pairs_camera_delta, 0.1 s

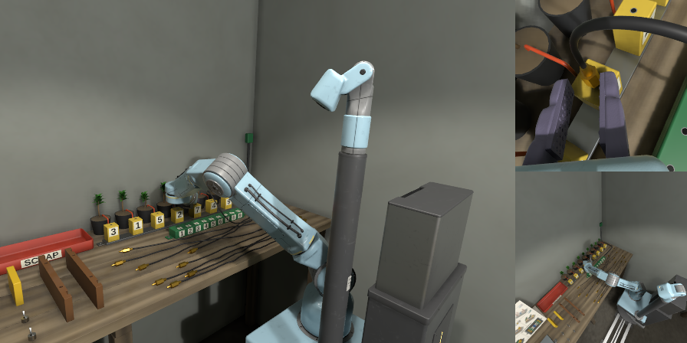R -256 119 1278, 13 24 96, 98 8 -16, 24. Base. Camera 510, 5 -97 -23

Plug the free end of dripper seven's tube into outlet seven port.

position x=+2 y=-36 z=-33 rotation rx=-0.2 ry=+0.4 rz=+1.2 | base forward=+0 left=+0 turn_left=+0.0
